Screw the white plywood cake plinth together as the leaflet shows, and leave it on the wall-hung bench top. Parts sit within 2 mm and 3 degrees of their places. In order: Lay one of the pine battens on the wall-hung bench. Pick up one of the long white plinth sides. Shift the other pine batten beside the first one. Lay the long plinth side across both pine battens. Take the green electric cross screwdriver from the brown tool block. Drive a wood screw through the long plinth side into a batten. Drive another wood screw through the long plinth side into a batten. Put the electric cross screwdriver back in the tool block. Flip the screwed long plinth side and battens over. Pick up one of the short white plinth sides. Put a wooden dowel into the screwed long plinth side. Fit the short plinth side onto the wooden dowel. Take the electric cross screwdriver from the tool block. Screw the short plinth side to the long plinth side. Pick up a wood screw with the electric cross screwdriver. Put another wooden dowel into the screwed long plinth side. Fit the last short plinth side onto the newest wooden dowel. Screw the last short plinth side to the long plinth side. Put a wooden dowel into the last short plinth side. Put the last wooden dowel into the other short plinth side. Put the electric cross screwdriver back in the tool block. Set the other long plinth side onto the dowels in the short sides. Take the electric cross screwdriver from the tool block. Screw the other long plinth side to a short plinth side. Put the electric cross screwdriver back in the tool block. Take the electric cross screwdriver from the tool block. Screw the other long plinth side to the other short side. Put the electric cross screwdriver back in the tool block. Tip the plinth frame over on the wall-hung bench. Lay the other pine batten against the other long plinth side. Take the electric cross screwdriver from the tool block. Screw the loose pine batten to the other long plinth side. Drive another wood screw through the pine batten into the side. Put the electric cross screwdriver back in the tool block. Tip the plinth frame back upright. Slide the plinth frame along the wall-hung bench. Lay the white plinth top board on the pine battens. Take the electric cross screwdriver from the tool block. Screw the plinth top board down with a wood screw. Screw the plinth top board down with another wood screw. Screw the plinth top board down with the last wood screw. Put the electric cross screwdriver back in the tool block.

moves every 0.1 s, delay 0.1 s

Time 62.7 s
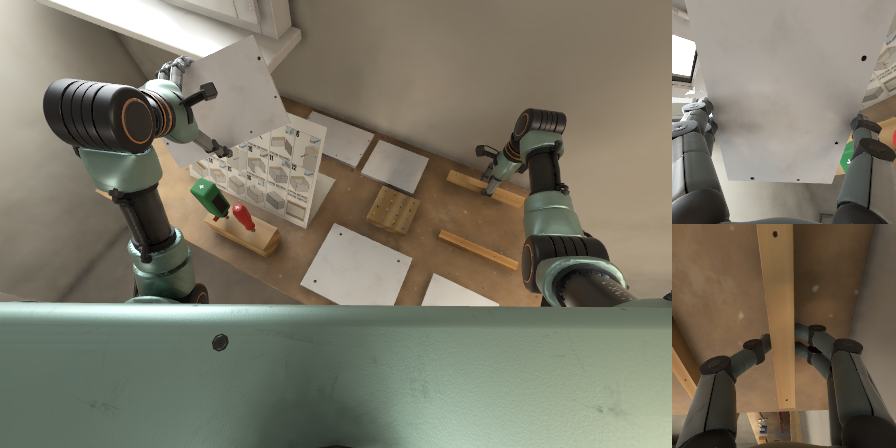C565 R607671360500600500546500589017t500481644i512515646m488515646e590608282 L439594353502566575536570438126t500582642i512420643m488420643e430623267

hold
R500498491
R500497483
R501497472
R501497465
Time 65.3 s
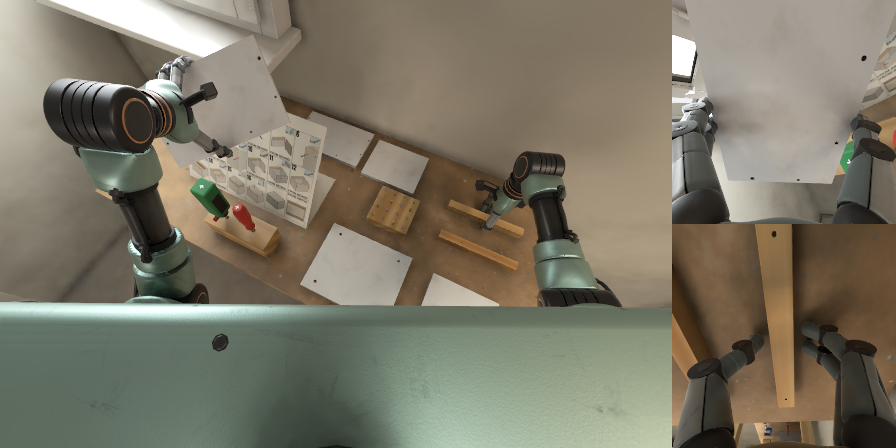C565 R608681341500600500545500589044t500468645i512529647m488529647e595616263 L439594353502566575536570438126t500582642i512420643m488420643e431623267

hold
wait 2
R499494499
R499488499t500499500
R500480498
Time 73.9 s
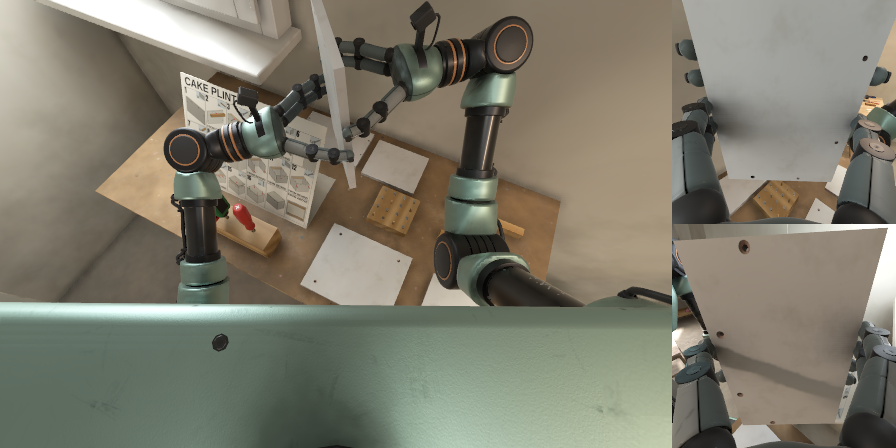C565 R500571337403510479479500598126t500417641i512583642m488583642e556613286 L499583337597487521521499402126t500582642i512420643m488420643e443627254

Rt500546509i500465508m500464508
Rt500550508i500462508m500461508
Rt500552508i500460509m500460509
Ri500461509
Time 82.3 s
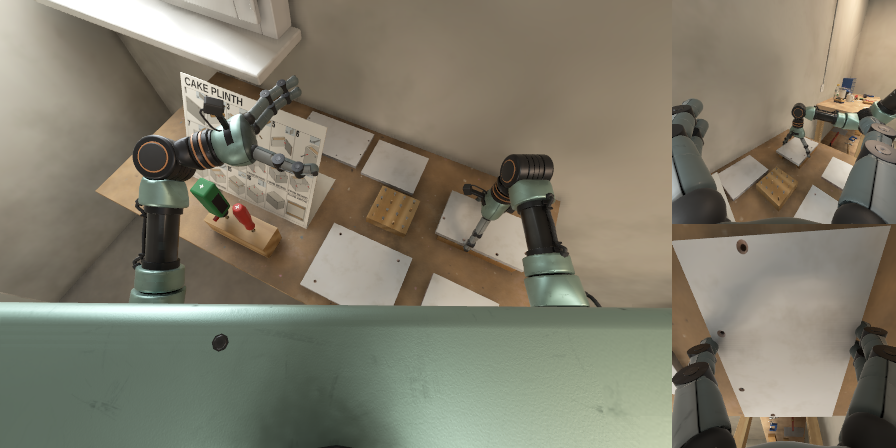C565 R597677334501600497545502589126t500418642i512580642m488580643e592619256 L487585335597487521521499402126t500590635i512411636m488410636e423626251

Rt500539509i500472508m500470508
R500499499
Rt500540509i500471508m500469508
R500498499
Rt500530508i500479507m500477507
Rt500510504i500493503m500492503
Rt500499500i500501500m500501500
Rt500498499i500502499m500502499
Rt500498498i500503497m500504497
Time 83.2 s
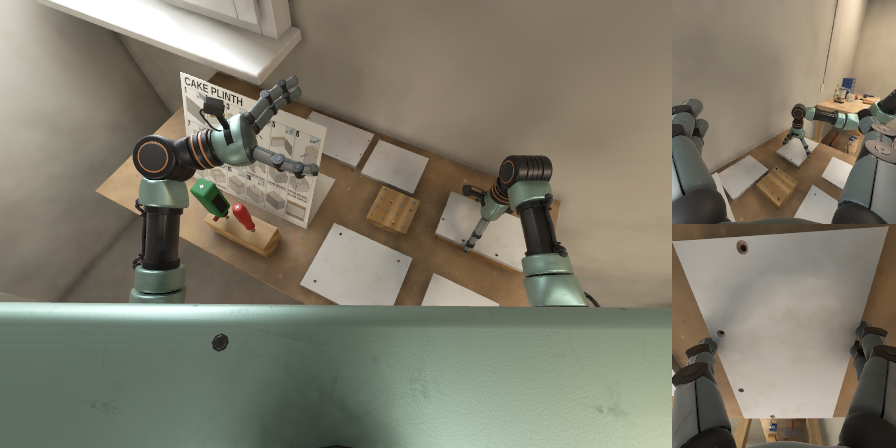C565 R597677334501600497545502589126t500417641i512581642m488580642e592619256 L487585335597487521521499402126t500590635i512411636m488410636e423626251

Rt500497498i500504497m500504497
Rt500491493i500510494m500509494
Rt500493495i500507495m500506496
Rt500497497i500503498m500503498
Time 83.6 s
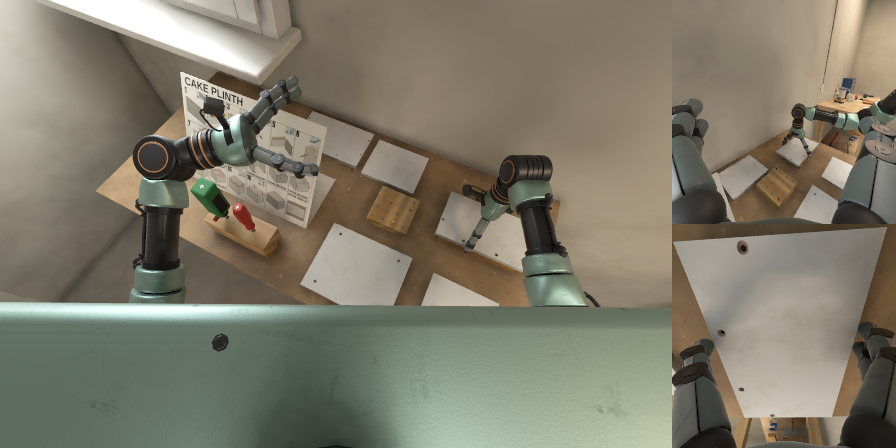C565 R597677334501600497545502589126t500413638i512586639m488585639e592619256 L488585335597487521521499402126t500590635i512411636m488410636e423626251

hold
Rt500501501
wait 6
R500500499
hold
hold
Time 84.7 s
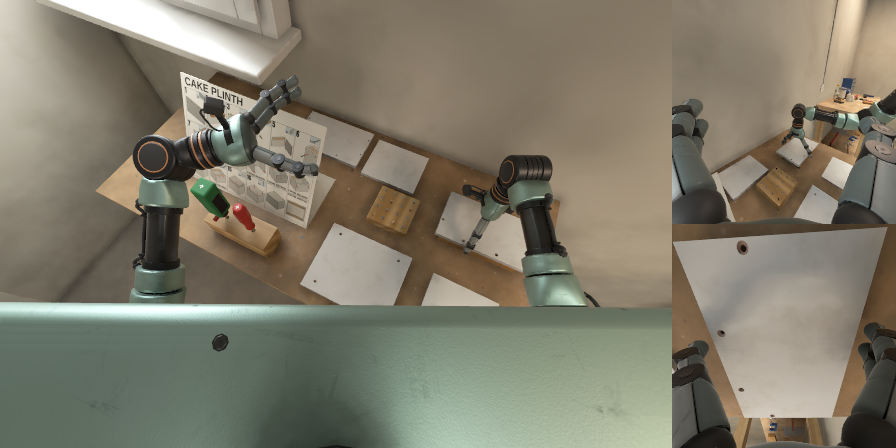C565 R597677334501600497545502589126t500410636i512589637m488589637e592619256 L488585335597487521521499402126t500590635i512411636m488410636e423626251

hold
Rt500510506i500493505m500493505
R499500499t500513509i500490508m500489508
Ri500489507m500489507
Rt500503501i500498500m500498500
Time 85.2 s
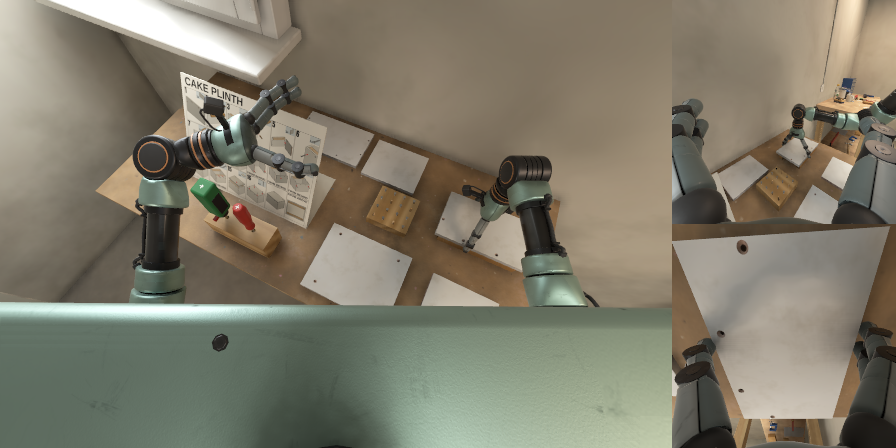C565 R597678334501600497545502589126t500417641i512583642m488583642e591619256 L488585335597487521521499402126t500590635i512411637m488410636e423626251

Rt500520506i500487504m500487504
Rt500539509i500473508m500472508
Rt500550508i500463509m500463509
Rm500463509
Rt500551507i500461509m500460509
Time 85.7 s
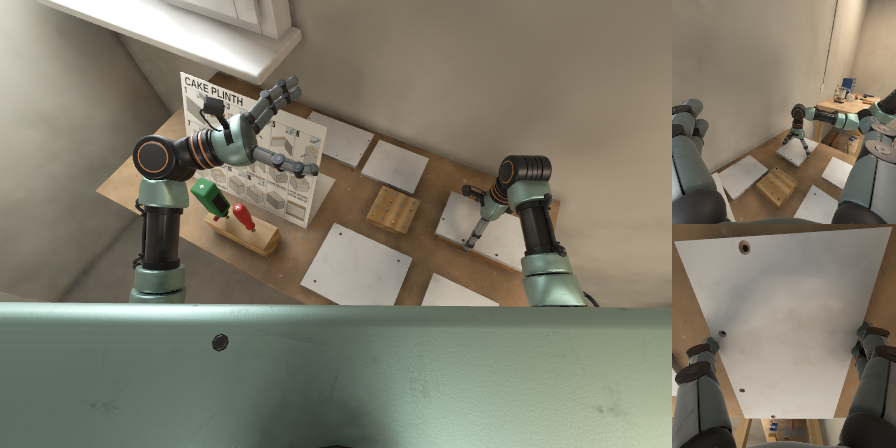C565 R597677334501600497545503589126t500420642i512581642m488581642e591619257 L488585335597487521521499402126t500590635i512411636m488410636e423626251

hold
Rt500551507
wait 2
R500499499
R500498499
hold
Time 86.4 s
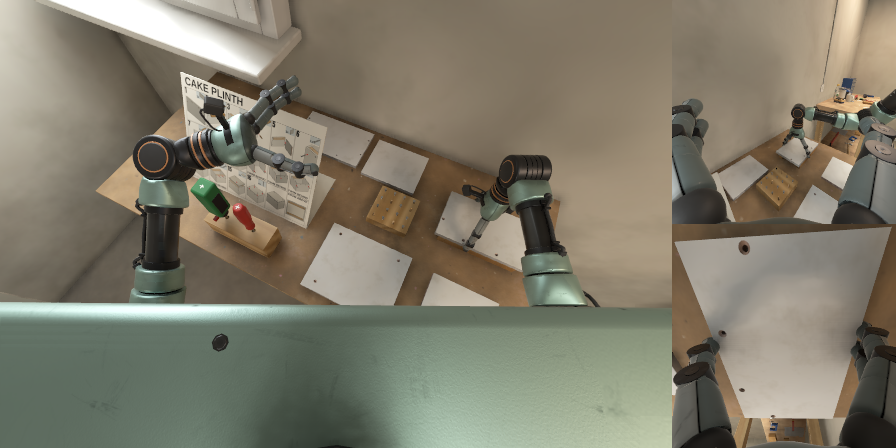C565 R597677334501600496545503589126t500420642i512581642m488580642e591619257 L488585335597487521521499402126t500590635i512411636m488410636e423626251

R500499500
R500499500500499500500
R500499500
R500500499
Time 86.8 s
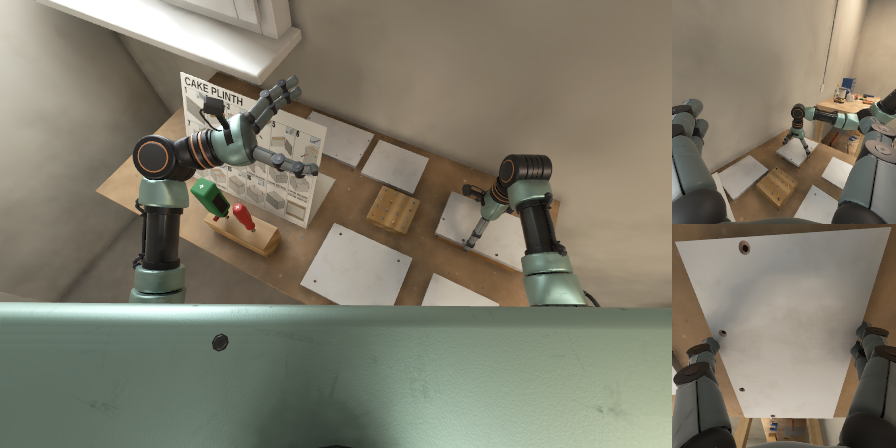C565 R597677334500600496544504590126t500420642i512581642m488580642e591619257 L488585335597487521521499402126t500590635i512411636m488410636e423626251

hold
hold
R500501499
hold
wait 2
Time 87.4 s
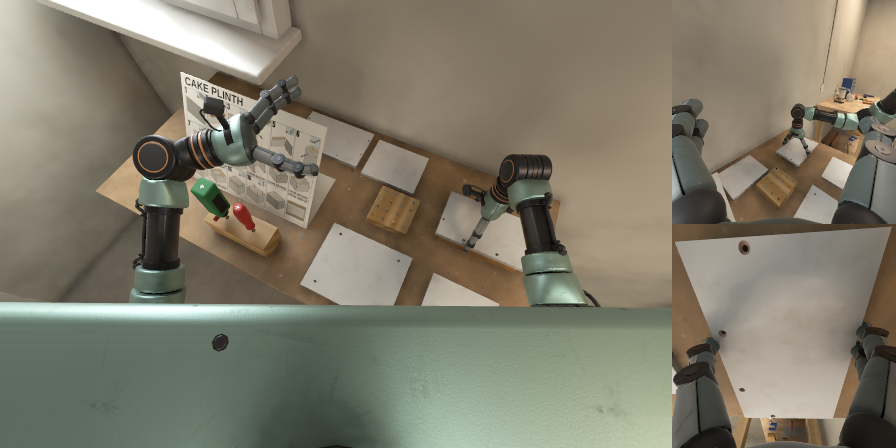C565 R597677334501600496544503590126t500420642i512581642m488580642e592619257 L488585335597487521521499402126t500590635i512411637m488410636e423626251

R499500499
R499499499
hold
hold
R499499500
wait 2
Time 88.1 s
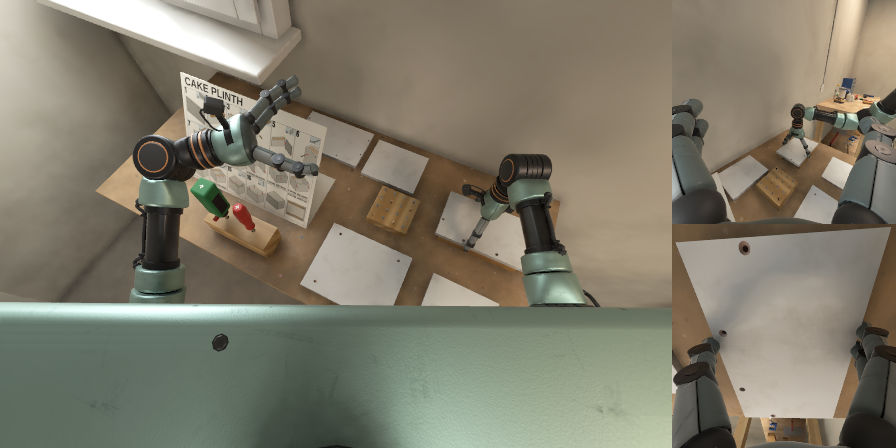C565 R597677334500600496544504590126t500420642i512580642m488580642e591619257 L488585335597487521521499402126t500590635i512411636m488410636e423626251

R500500500
hold
R500501499
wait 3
R500499499
hold
hold
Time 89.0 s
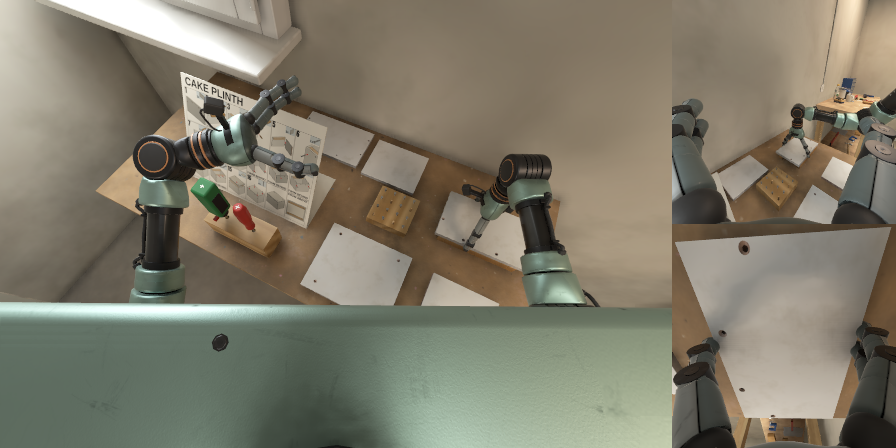C565 R597677334500600496544504590126t500420642i512580642m488580642e591619257 L488585335597487521521499402126t500590635i512411636m488410636e423626251

hold
Rt500543509i500467509m500466509
Rt500517506i500487505m500486505
Rt500499500i500501500m500501500
Rt500499499i500502499m500502499
Rt500498498i500503497m500503497
Rt500497498i500504497m500504497
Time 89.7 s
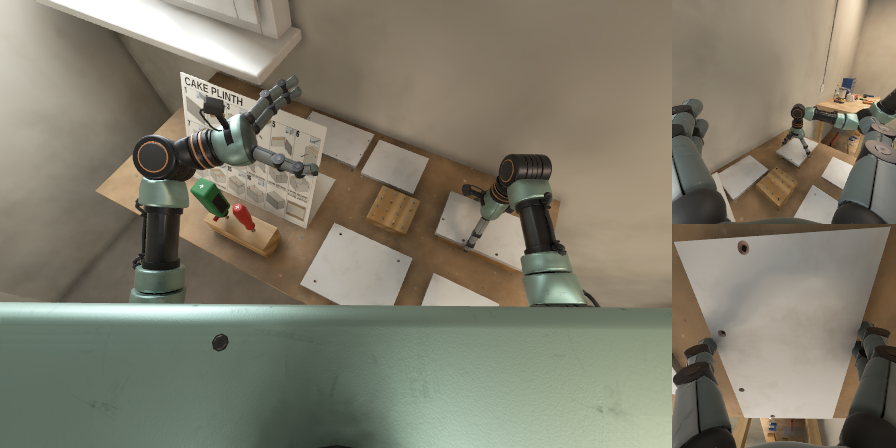C565 R597677334501600496544503590126t500417641i512583641m488582641e591619257 L488585335597487521521499402126t500590635i512411636m488410636e423626251

Rt500492494i500508494m500508494
Ri500507496m500507496
Rt500496497i500503499m500503499
hold
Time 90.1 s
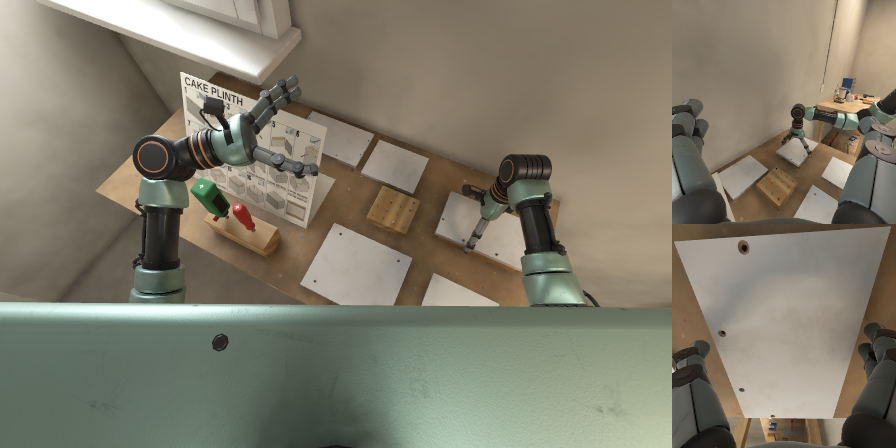C565 R597677334501600496544503590126t500410636i512589636m488589636e591619257 L488585335597487521521499402126t500590635i512411636m488410636e423626251

Rm500499501
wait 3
R499491499
R499482499
R500471499501501500500
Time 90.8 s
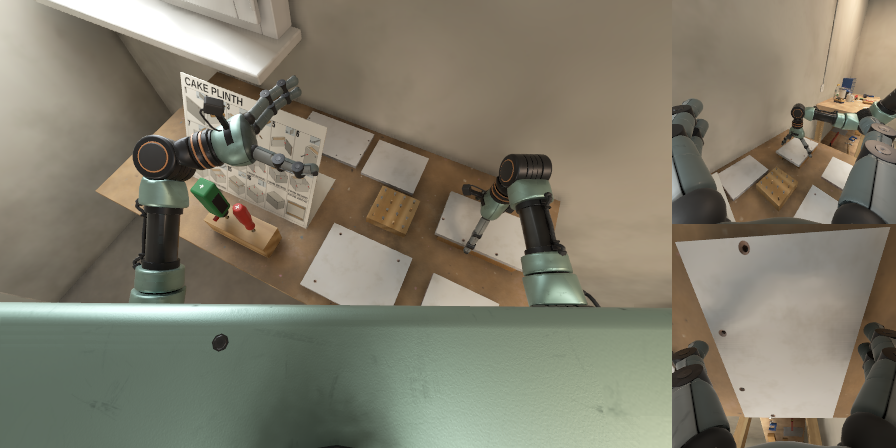C565 R597676334501600496544503590126t500410636i512589637m488589637e592619257 L488585335597487521521499402126t500590635i512411636m488410636e423626251

R500463498
R498457497502502500500
R498457497503503500500
R498462496504504500500
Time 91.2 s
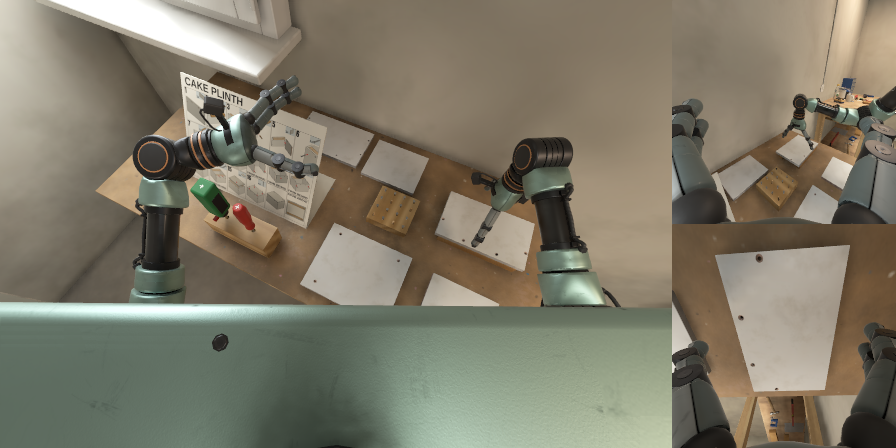C565 R596662334501600498546501589126t500410636i512589637m488589637e597617256 L487585335597487521521499402126t500590635i512411636m488410636e423626251

R498470496503503500500
R498478496502503500500
R499485498
R499493499501501500500
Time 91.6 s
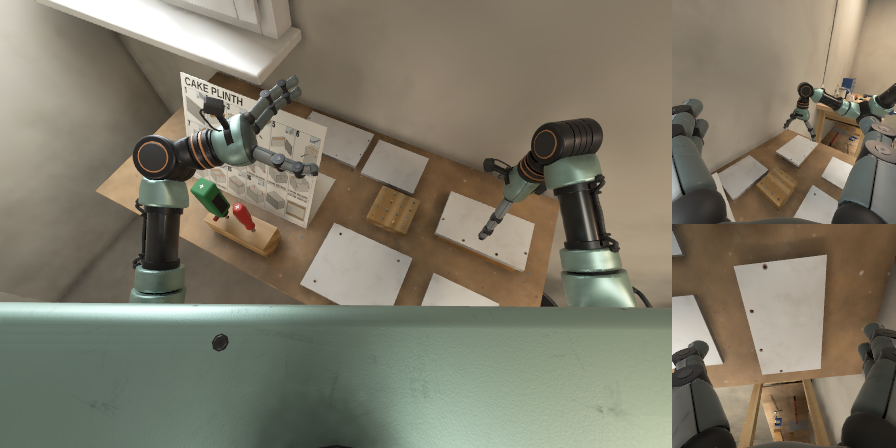C565 R596649333501600503550497586126t500410636i512589637m488589637e603613255 L487585335597487521521499402126t500590635i512411636m488410636e423626251

hold
hold
R500499499
B499499499
B494495493
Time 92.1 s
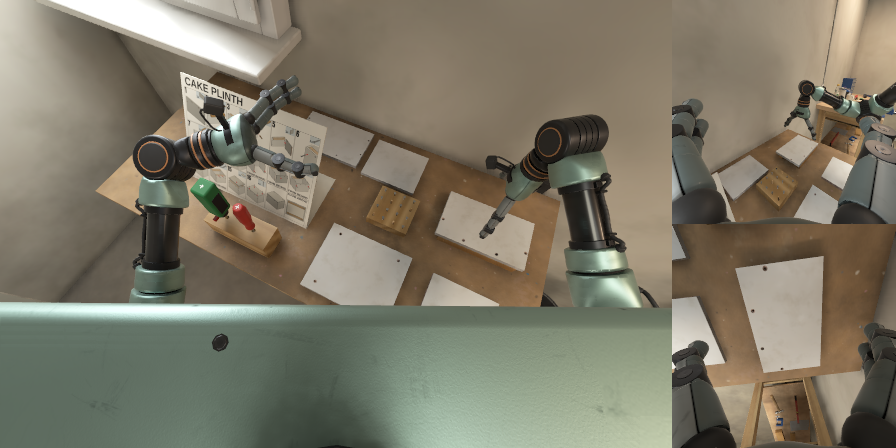C565 R596647333501600504551496586126t500410636i512589637m488589637e604612255 L488585335597487521521499402126t500590635i512411636m488410636e423626251

B484488482
B472480469
B462474458
B454468449
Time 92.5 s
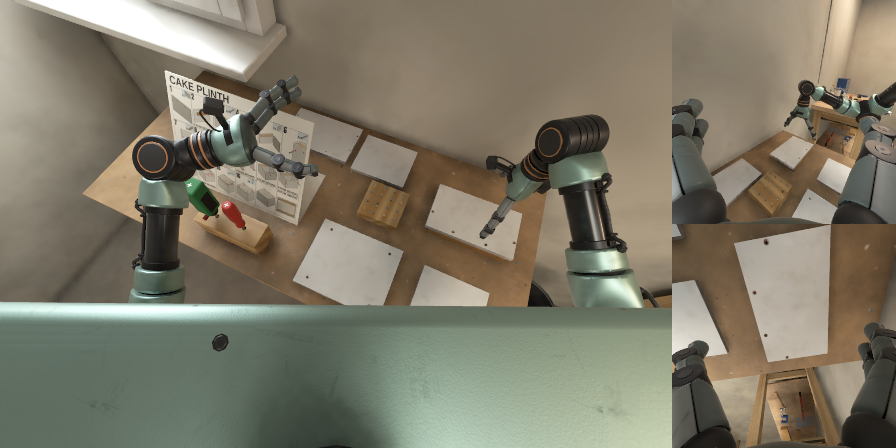C565 R596647332502600503551496586126t500410636i512589637m488589637e606612253 L488585334597487521521499402126t500590635i512411636m488410636e425625249

B449465444
B449465444
B451467445
B457470450
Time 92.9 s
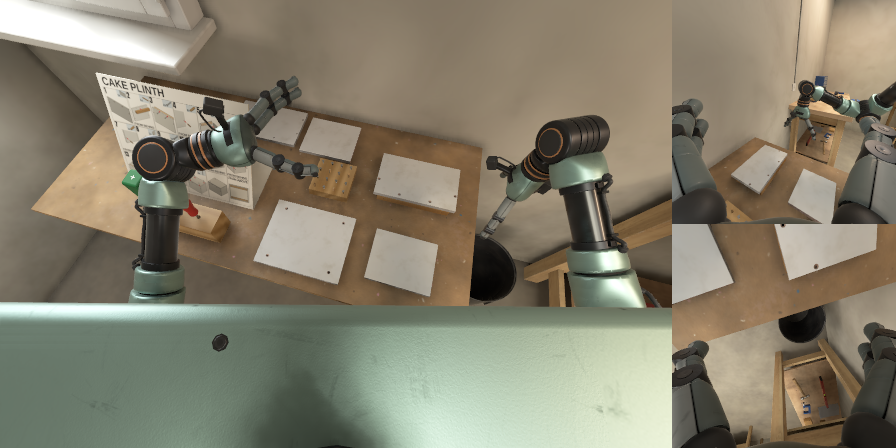C565 R595647333501600504551496586126t500410636i512589637m488589637e603612255 L487584335597487521521500402126t500590635i512411637m488410636e422626251

B465475459
B474481471
B486490484
hold
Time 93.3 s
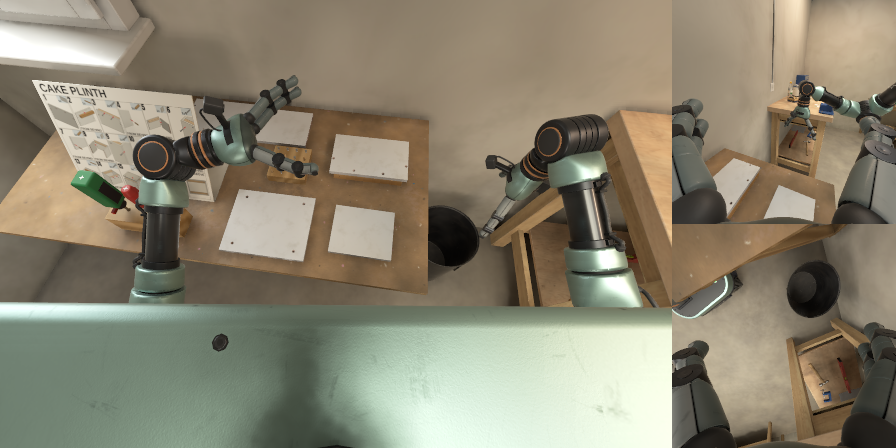C565 R595647334501600504551496586126t500410636i512589637m488589637e603613256 L487584336597487521521500402126t500590635i512411637m488410636e422626253

hold
hold
hold
hold
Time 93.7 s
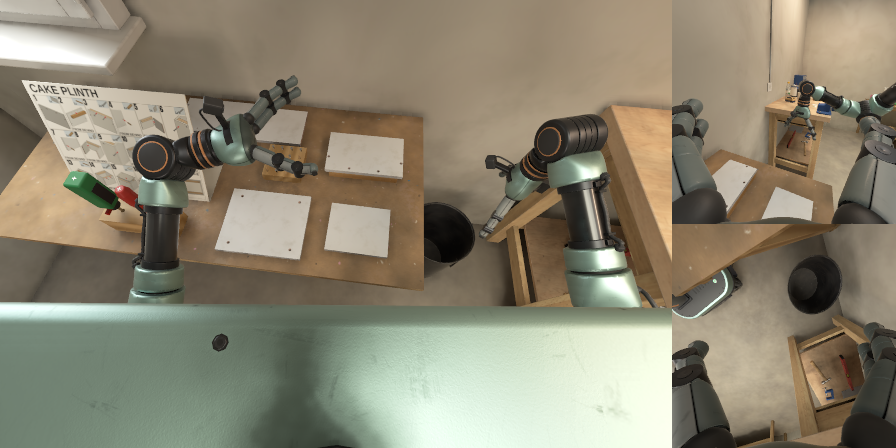C565 R596647333501600504551496586126t500410636i512589637m488589637e604613255 L487585335597487521521499402126t500590635i512411636m488410636e424625250

hold
hold
hold
hold
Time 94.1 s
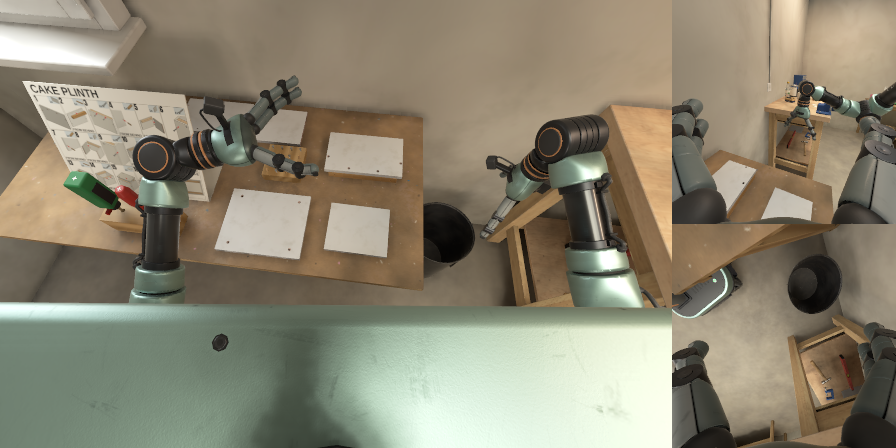C565 R596647333501600504551496586126t500410636i512589637m488589637e604612256 L487585335597487521521499402126t500590635i512411636m488410636e423626251

hold
L492501499500500503500t500497503i500504503m500504503
L483503499500501506500t500489508i500511508m500512508
L472505500500502510500t500488508i500511508
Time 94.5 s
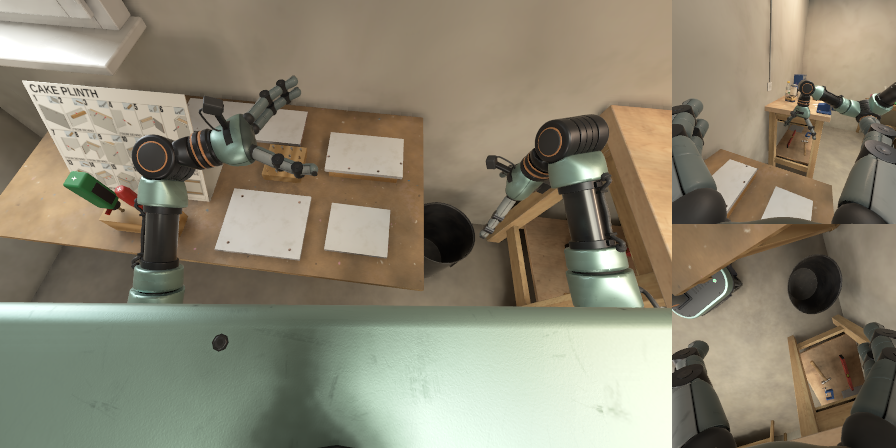C565 R596647333501600504551496586126t500410636i512589637m488589637e604612255 L486585335597489521521500402126t500590636i512411637m488411637e421625251

L463508501499502513500t500486507i500512507m500512507
L457510501499502515500t500488504i500514504m500512504
L453511500500502516500t500491502i500514503m500511503
L451511500500503518500t500496501i500511501m500510501
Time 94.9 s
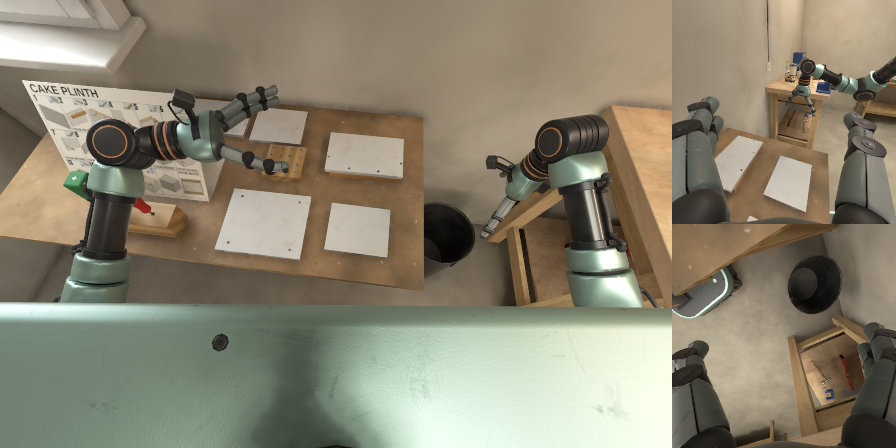C565 R596647333501600504551496586126t500410636i512589637m488589637e604612255 L472589336598507518518502402126t500575645i512425646m488425645e399615253

L452511501499503518500t500498500i500512500m500513500
L453510501499503518500t500497500i500512500m500512500
L452511501500503518500t500491500i500512500m500512500
L452512501500503518500t500490500i500512500m500513500
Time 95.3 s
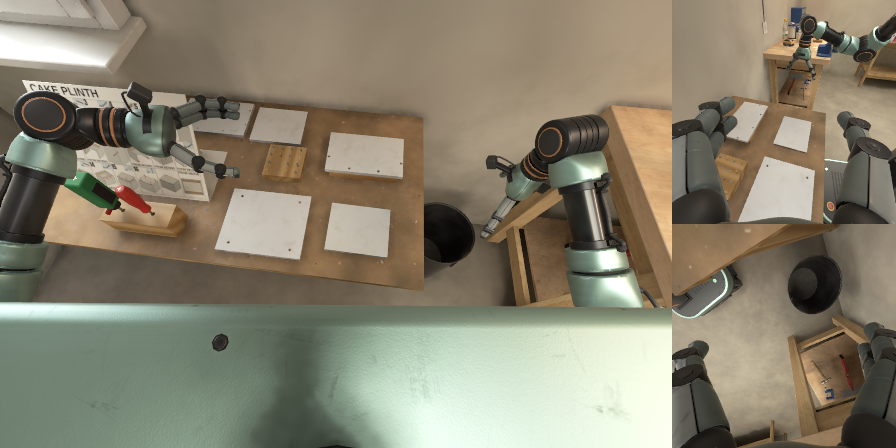C565 R596647333501600504551496586126t500410636i512589637m488589637e604612255 L451595336594532514513505401111t500569646i512441647m488440646e379598254

L452512500499503518500t500490500i500512500m500513500
L452511500499502518500t500491500i500512500m500512500
L453511500499502518500t500491499i500512500m500512500
L454511500500503518500t500491499i500505500m500505500
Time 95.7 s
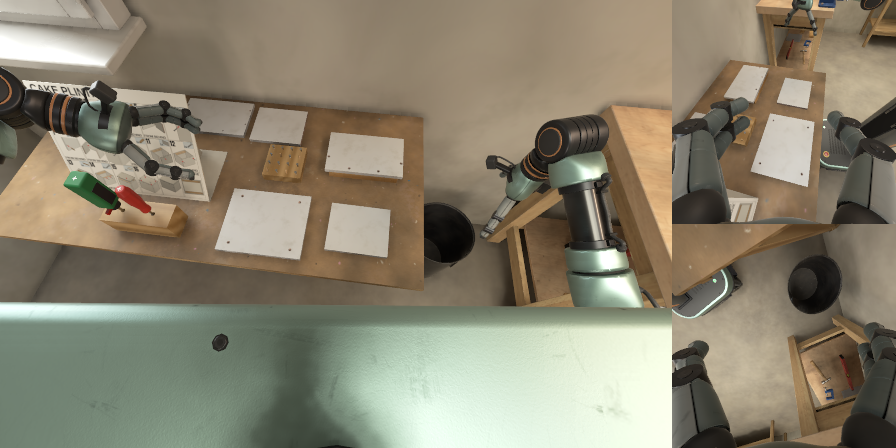C565 R596647333501600504551496586126t500410636i512589637m488589637e604612255 L428601337581558510507507400082t500556646i512457647m488456646e370583255

L453512501500503519500t500490500i500505500m500505500
L454512501499503519500t500490500m500503500
L453512501499503519500t500489500
L453513500499503519500t500498500i500504500m500504500
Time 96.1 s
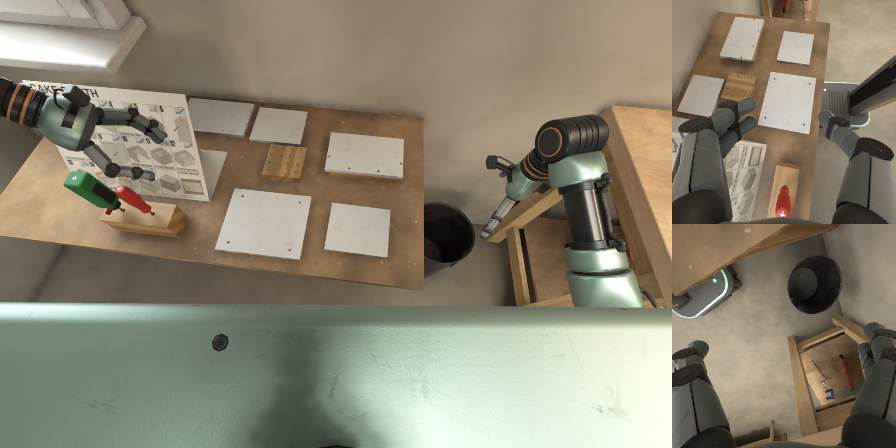C565 R596647333501600504551496586126t500410636i512589637m488589637e604612255 L407607338562578506501507400065t500544646i512463647m488462646e369581258

L453513500499503519500t500483498i500515498m500516498
L454513501500503518500t500497500i500502500m500502500
L455512501500502518500t500482497i500510498m500510498
L456512500499502518500t500504501i500492501m500492501
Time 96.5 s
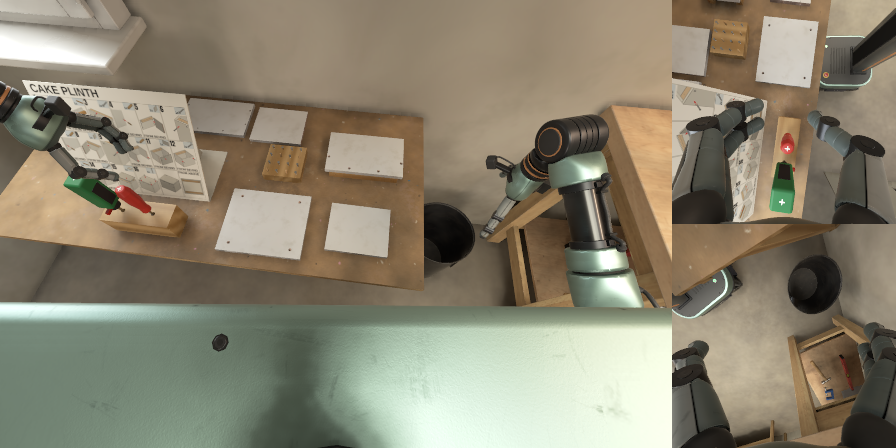C565 R596647333501600504551496586126t500410636i512589637m488589637e604612255 L386613339540591503495506400046t500534645i512470646m488470646e370581261

L459512500499502518500
L464511501500503516500i500492501
L468509501500503514500
L471508500500502512500
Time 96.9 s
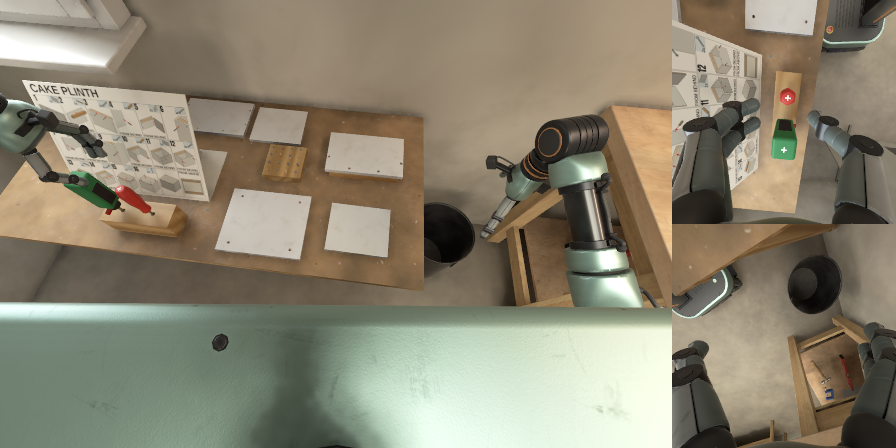C565 R596647333501600504551496586126t500410636i512589637m488589637e604612255 L370618339520598501491503400054t500536646i512465647m488465647e371582263

L476507500500501510500
L481505500500501509500
L485504500500501507500
L490502499500501505500
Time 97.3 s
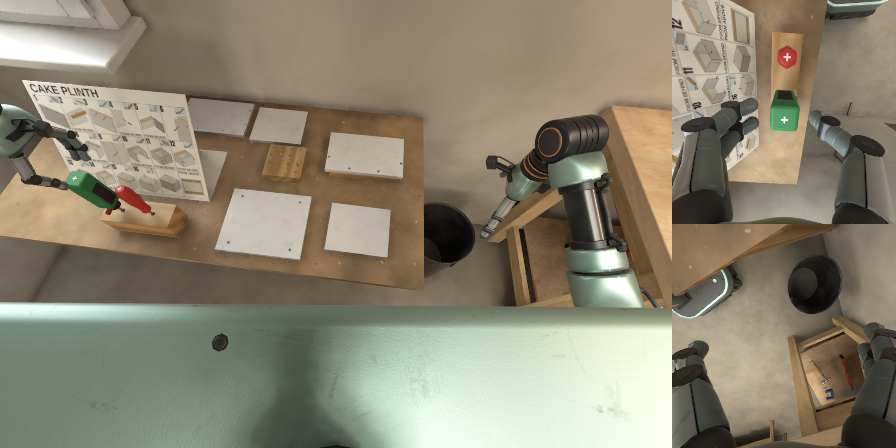C565 R596647333501600504551496586126t500410636i512589637m488589637e604612255 L358622340504600500488500401056t500537646i512464647m488464647e372583264

L494501499
L497500499500500502500
hold
hold
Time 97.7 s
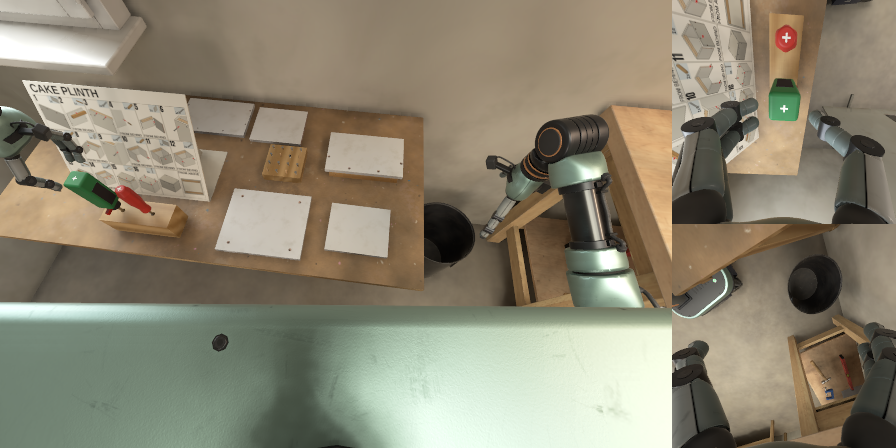C565 R596647333501600504551496586126t500410636i512589637m488589637e604612255 L355622340501600500488500401056t500537646i512464647m488464647e373583265

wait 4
L501499499
hold
hold
hold
L501504498501500500500
L501510498
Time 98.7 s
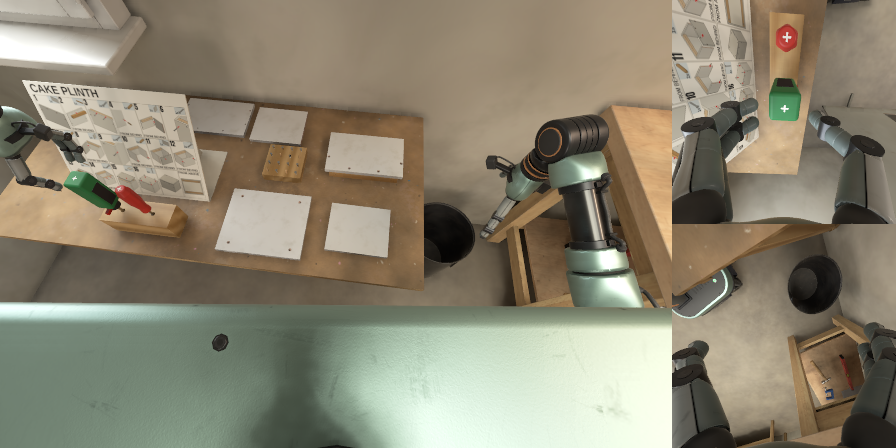C565 R596647333501600504551496586126t500410636i512589637m488589637e604612255 L355623340500600500488500401056t500537646i512464647m488464647e373583264

L501517499
L501523499501500499500
L501529499
L500531499
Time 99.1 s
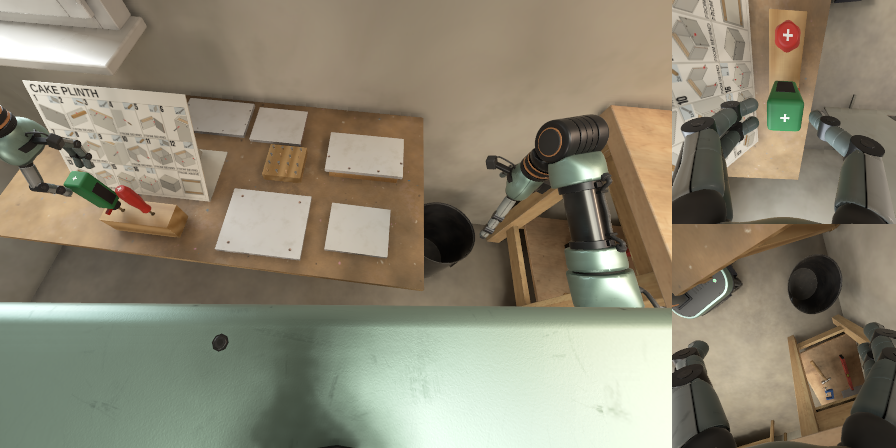C565 R596647333501600504551496586126t500410636i512589637m488589637e604612255 L355630340501600501488501401056t500537646i512464647m488464647e373586263

L500530499
L501527499
L501523499
L501517498
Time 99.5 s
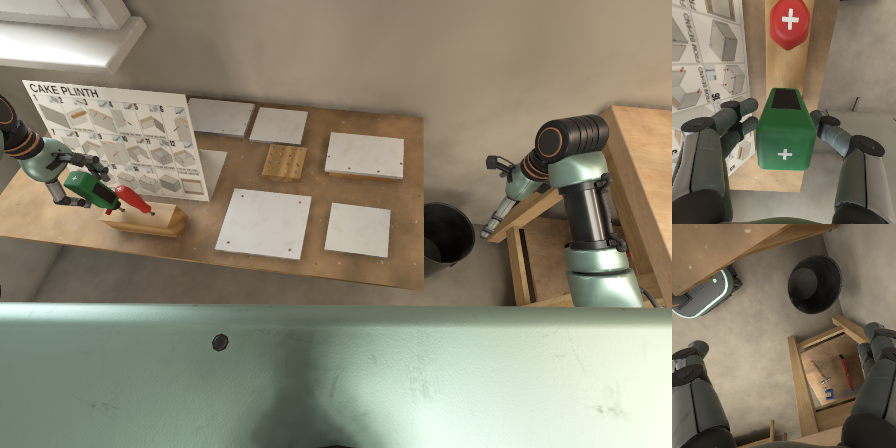C565 R596647333501600504551496586126t500410636i512589637m488589637e604612255 L355643340501600501488501401056t500537646i512464647m488464647e376591263

L500511499
L500508499
hold
L501500499
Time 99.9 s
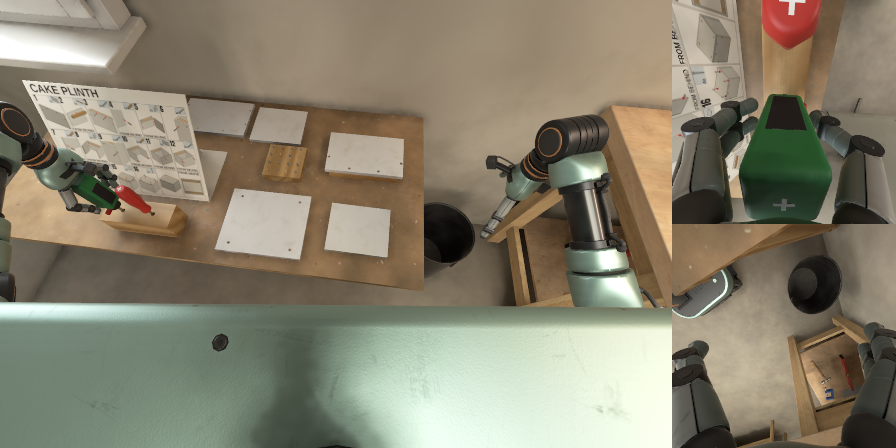C565 R596647333501600504551496586126t500410636i512589637m488589637e604612255 L355649340501600501488501401056t500537646i512464647m488464647e378593263

hold
hold
Lt500496500i500504500m500504500
Lt500489498i500508499m500508499
Lt500497500i500503500m500503500
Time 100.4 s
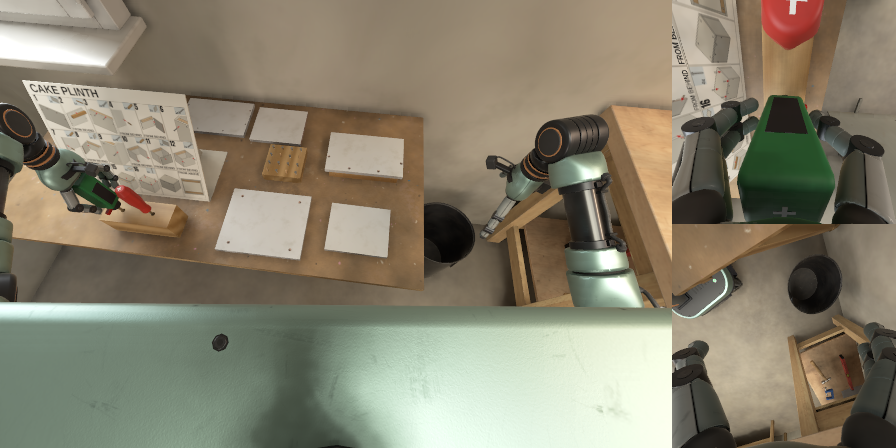C565 R596647333501600504551496586126t500410636i512589637m488589637e604612255 L355649340501600501488501401053t500535646i512465647m488465647e378593263

Lt500487497i500510498m500510498
Lt500503500i500499500m500499500
hold
Lt500506501
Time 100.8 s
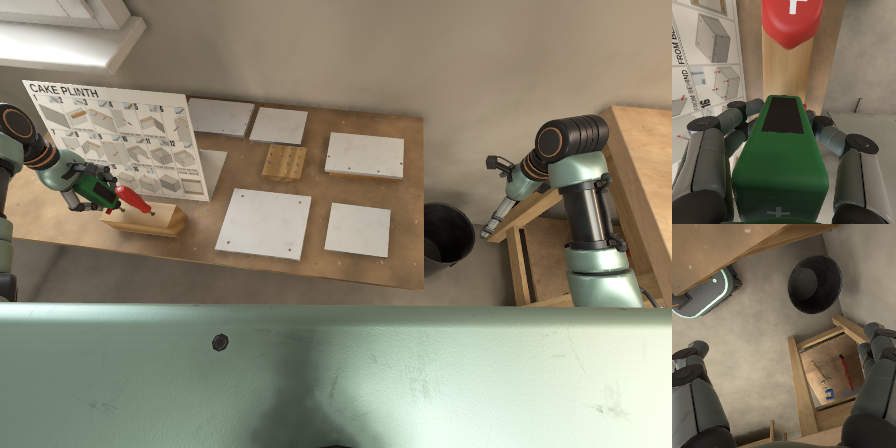C565 R596647333501600504551496586126t500410636i512589637m488589637e604612255 L355649340501600501488501401041t500529645i512471646m488470646e378593263

hold
Lt500501501
hold
L500500499
L500501499
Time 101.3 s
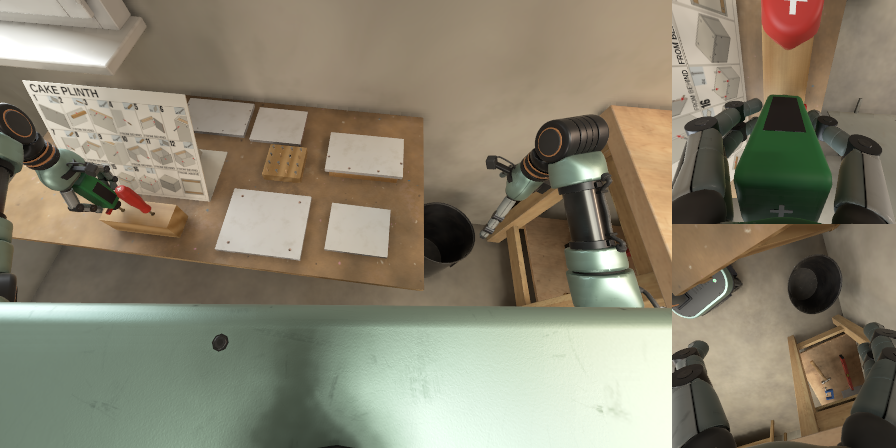C565 R596647333501600504551496586126t500410636i512589637m488589637e604612255 L355649340501600501488501401048t500533646i512468646m488468646e378593263

L501502499
L501502499
L501502498
L501502498
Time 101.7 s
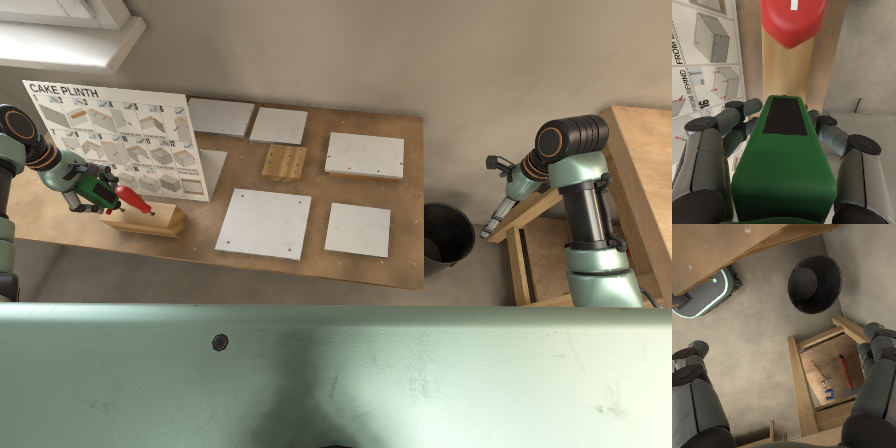C565 R596647333501600504551496586126t500410636i512589637m488589637e604612255 L355650340501600501488501401048t500533646i512468646m488468646e379594263

L501501499
L500501499
hold
hold
